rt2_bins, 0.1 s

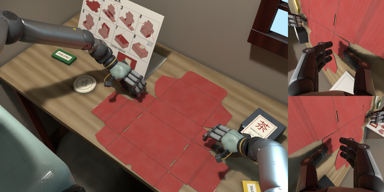R 645 -172 40, 13 72 -68, 11 67 73, 31, tips 0 -31 147, 23 18 147, 0 18 147, -23 18 147. L 643 187 41, 14 -73 -67, -11 66 -74, 29, tips 0 29 147, 23 -18 147, 0 -18 147, -23 -18 147. Base. Camera 66 -349 990, 47 41 -78, 65 -76 -1

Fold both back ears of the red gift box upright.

0 127 130 133 128 128 128 219 128 130 128 128 128 128 128 128 128 128 128 128 128 125 133 128 128 128 225 128 127 127 128 128 128 128 128 128 128 128 128 128 128 128
